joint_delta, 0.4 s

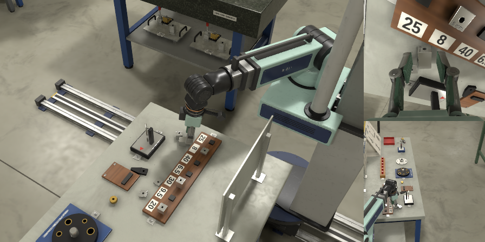R joints -63 94 21 21 -3 -89 33, 302 457 47, 9 5 -99, -50 87 0, 40. Torso joints 607. Base. Camera -134 1178 1057, 36 -56 -74, -84 -54 -1

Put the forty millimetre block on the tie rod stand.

R499481501501500518500500 B500500500
